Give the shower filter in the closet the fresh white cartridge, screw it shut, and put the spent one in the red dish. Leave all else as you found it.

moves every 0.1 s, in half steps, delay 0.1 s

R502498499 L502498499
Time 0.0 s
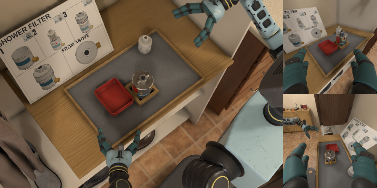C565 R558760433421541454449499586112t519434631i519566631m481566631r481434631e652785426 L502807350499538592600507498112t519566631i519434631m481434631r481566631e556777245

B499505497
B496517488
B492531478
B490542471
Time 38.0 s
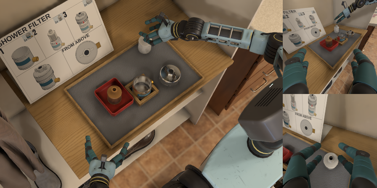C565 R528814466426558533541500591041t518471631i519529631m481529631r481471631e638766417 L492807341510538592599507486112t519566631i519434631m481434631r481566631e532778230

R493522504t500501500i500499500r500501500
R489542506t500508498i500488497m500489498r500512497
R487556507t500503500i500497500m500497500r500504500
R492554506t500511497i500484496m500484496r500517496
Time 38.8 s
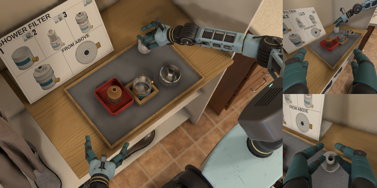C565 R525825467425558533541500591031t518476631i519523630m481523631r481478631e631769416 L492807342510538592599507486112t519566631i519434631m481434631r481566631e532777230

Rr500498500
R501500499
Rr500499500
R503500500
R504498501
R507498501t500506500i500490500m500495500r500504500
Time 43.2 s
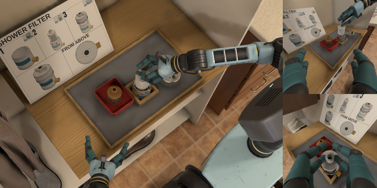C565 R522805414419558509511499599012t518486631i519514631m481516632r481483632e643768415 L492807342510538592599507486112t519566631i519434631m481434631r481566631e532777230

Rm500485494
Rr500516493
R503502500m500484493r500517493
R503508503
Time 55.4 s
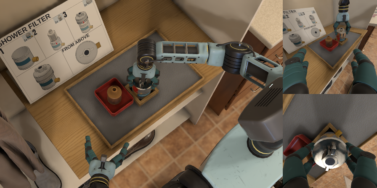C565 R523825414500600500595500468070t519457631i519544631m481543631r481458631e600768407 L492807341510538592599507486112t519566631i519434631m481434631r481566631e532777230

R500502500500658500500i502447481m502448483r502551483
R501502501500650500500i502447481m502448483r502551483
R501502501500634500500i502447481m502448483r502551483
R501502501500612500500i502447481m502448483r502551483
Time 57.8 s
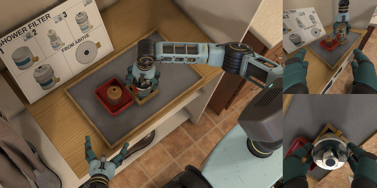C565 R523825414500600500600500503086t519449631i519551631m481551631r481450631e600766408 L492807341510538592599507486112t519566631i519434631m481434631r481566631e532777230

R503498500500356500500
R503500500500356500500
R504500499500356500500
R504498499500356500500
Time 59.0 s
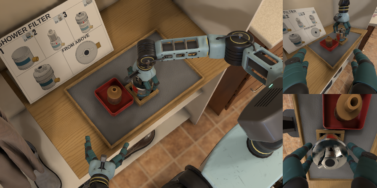C565 R523825414500600501428500569086t519449631i519551631m481551631r481450631e599758412 L492807341510538592599507486112t519566631i519434631m481434631r481566631e532777230

R503500500500446500500
R503498500i500489500m500489500r500511500
R503498500500492500500i500492500r500507500
Rt500520498i500470496m500471496r500528496
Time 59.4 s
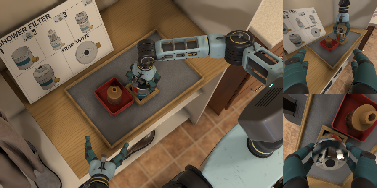C565 R524826414500600500410500543072t518456631i519545631m481545631r481456631e599758412 L492807341510538592599507486112t519566631i519434631m481434631r481566631e532777230

Rt500533493i500451487m500452487r500547487
Rt500537491i500446482m500446482r500553482
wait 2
R501498499500530500500
R501498499500566500500
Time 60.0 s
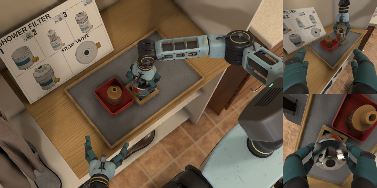C565 R524826414500600501409500542069t519458631i519544631m481544631r481458631e599758412 L492807341510538592599507486112t519566631i519434631m481434631r481566631e532777230

R501498499499604501500
R501498499499630501500
R501498499500646500500
R501498499500652500500
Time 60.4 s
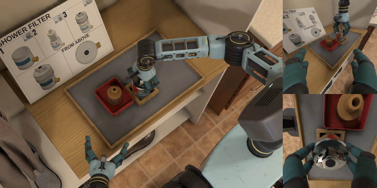C565 R523826414500600500449500586069t519459631i519544631m481544631r481458631e599759412 L492807341510538592599507486112t519566631i519434631m481434631r481566631e532777230

R501498499500654500500
R503498497500656500500e501522490
R503498497500656500500
R503498497499656501500
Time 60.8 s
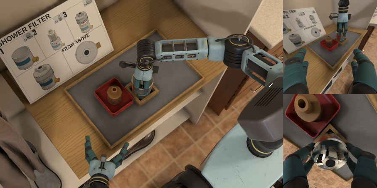C565 R523826414501600500523500597069t519459631i519544631m481544631r481458631e599761411 L492807341510538592599507486112t519566631i519434631m481434631r481566631e532777230

R503498497499656501500
R501498499500656500500
R501498499500656500500
R501498499500656500500e500522483
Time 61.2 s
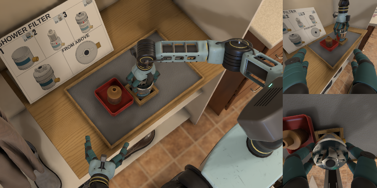C565 R523826414501600500595500533069t519459630i519544631m481544631r481458631e599765409 L492807341510538592599507486112t519566631i519434631m481434631r481566631e532777230

R501498499500656500500
R504498499500656500500
R504498499500656500500
R504498499500652500500
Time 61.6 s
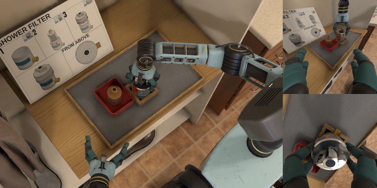C565 R523826415500600500590500456069t519459630i519544631m481544631r481458631e599768407 L492807342510538592599507486112t519566631i519434631m481434631r481566631e532777230

R504498499500640500500
R504498499500624500500e496520482
R504496499500598500500
R501496499500572500500t499527495i500458490m500458490r500540490
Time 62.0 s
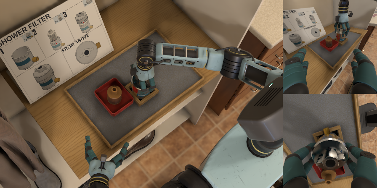C565 R523826415500600500522500403069t519459630i519544631m481544631r481458631e600772403 L492807341510538592599507486112t519566631i519434631m481434631r481566631e532777230

R503496497500542500500t500509499i500485499m500485499r500514499
Rt500499500i500501500m500501500r500499500
Rt500497500i500503500m500503500r500497500
Rt500496500i500505500m500505500r500496500
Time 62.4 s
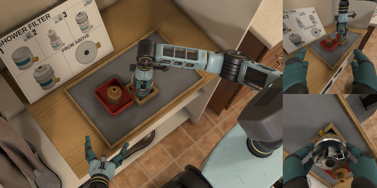C565 R523826414500600501498501400071t519457630i519545631m481545631r481456631e599773403 L492807341510538592599507486112t519566631i519434631m481434631r481566631e532777230

R503498500t500492500i500508500m500508500r500493500
Rt499492501m500506500r500493500
Rt499495501i500502500m500502500
R503500500500496500500t499499501r500499500
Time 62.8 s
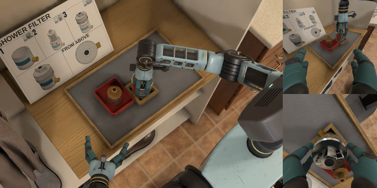C565 R523826414500600500498500400088t519448631i519552631m481552631r481449631e599773403 L492807341510538592599507486112t519566631i519434631m481434631r481566631e532777230

R503498500500468500500t500502500
R503498500500434500500
R503498500500398500500
R504500499500376500500
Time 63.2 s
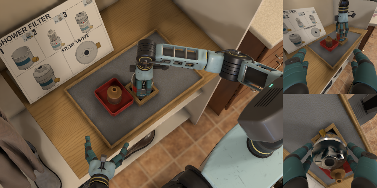C565 R523826414500600500520500402085t519449631i519551631m481551631r481449631e599771404 L492807341510538592599507486112t519566631i519434631m481434631r481566631e532777230

R504500499500364500500
R504498499500358500500
R503498500499356501500e501484513
R503498500499356501500
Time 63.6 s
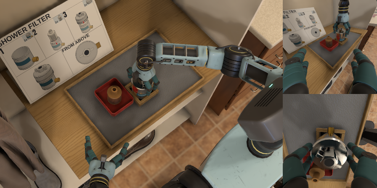C565 R523826414500600501583500444085t519449631i519551631m481551631r481449631e600768407 L492807341510538592599507486112t519566631i519434631m481434631r481566631e532777230

R503498500500356500500
R503498500501356501500
R504500499500356500500
R504500499500356500500
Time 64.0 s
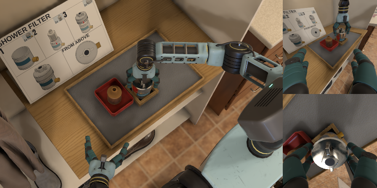C565 R523826414500600500599500513085t519449631i519551631m481551631r481449631e600766408 L492807341510538592599507486112t519566631i519434631m481434631r481566631e532777230

R504498499500356500500
R503498500500356500500
R503498500499356501500
R503498500499356501500e499490504
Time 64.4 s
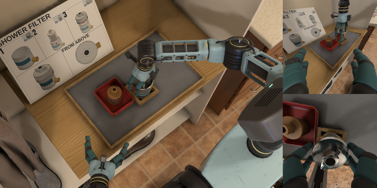C565 R523826414500600501549499587085t519449631i519551631m481551631r481449631e600762411 L492807341510538592599507486112t519566631i519434631m481434631r481566631e532777230

R503498500500356500500
R501498499500356500500
R501500499500356500500
R504500499500358500500
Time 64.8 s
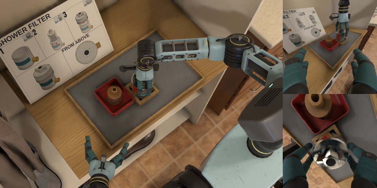C565 R523826414500600500469500595085t519449631i519551631m481551631r481449631e599760411 L492807341510538592599507486112t519566631i519434631m481434631r481566631e532777230

R503498500500370500500
R503498500500390500500t500506500i500495500m500495500r500505500
R503498500500428500500t500512500i500489500m500489500r500511500
R503498500499462501500t500512500i500489500m500489500r500511500
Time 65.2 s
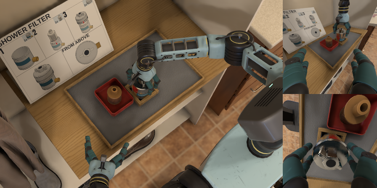C565 R523826414500600501418500557084t519450631i519550631m481551631r481449631e599758412 L492807341510538592599507486112t519566631i519434631m481434631r481566631e532777230

Rt500502500i500496500m500496500r500504500
Rt500514499i500476498m500476498r500522498
Rt500528496i500456491m500456491r500542491
Rt500536492i500447483m500446483r500552484
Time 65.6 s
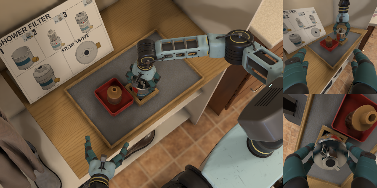C565 R523826414500600500409500542069t519458631i519543631m481544631r481457631e599757412 L492807341510538592599507486112t519566631i519434631m481434631r481566631e532777230

hold
Rt499534492i500448483
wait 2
R503500497500530500500
R501500499500564500500
R501500499500600500500
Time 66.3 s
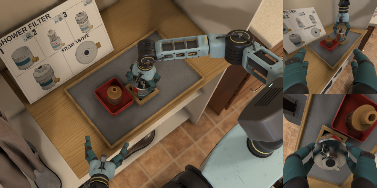C565 R523826414500600500413500550069t519459631i519544631m481544631r481458631e599758412 L492807341510538592599507486112t519566631i519434631m481434631r481566631e532777230

R501500499500622500500
R501500499500634500500e499518490
R501500499500638500500
R501500499499640501500
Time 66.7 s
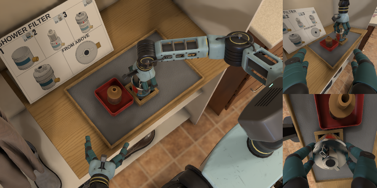C565 R523826414500600501464500593069t519459631i519544631m481544631r481458631e599760411 L492807341510538592599507486112t519566631i519434631m481434631r481566631e532777230

R501500499499640501500
R503500500499640501500
R501500501500640500500
R501500501500640500500
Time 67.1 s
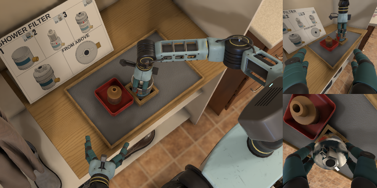C565 R523826414500600500542500591069t519459631i519544631m481544631r481458631e599762410 L492807341510538592599507486112t519566631i519434631m481434631r481566631e532777230

R503500500499640501500e499520490
R503500500499640501500
R503500500499640501500
R503498500500640500500
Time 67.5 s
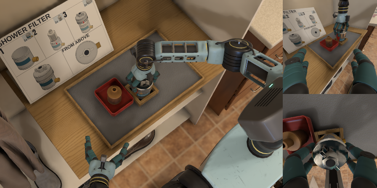C565 R523826415500600500594500533069t519459631i519544631m481544631r481458631e599765408 L492807341510538592599507486112t519566631i519434631m481434631r481566631e532777230

R503500500500640500500
R503500500500640500500
R503498500500638500500e501524482
R503498500501630501500
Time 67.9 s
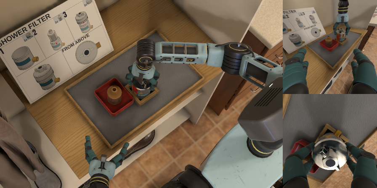C565 R523826415501600500593499464068t519459631i519544631m481544631r481458631e599767407 L492807341510538592599507486112t519566631i519434631m481434631r481566631e532777230

R503498500501616501500
R504498499500594500500
R503498500499572501500
R503498500500552500500
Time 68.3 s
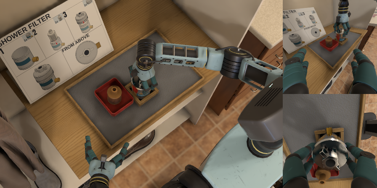C565 R523826415500600500545500411069t519459631i519543631m481544631r481458631e599771404 L492807341510538592599507486112t519566631i519434631m481434631r481566631e532777230

R503498500500538500500
R503498500500528500500
R503498500500524500500
R501498499501522501500
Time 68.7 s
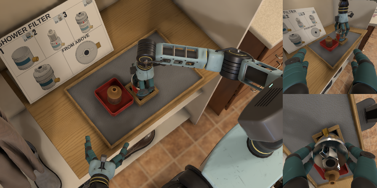C565 R523826415500600500525500403069t519459631i519544631m481544631r481458631e599772404 L492807341510538592599507486112t519566631i519434631m481434631r481566631e532777230

R501498499501520501500
R503498500500516500500
R503498500500514500500
R503498500500512500500
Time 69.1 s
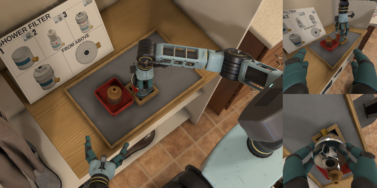C565 R523826415500600500517500402069t519459631i519544631m481544631r481458631e599772404 L492807341510538592599507486112t519566631i519434631m481434631r481566631e532777230

hold
R503498500500510500500
R503498500500510500500
R503498500501510501500
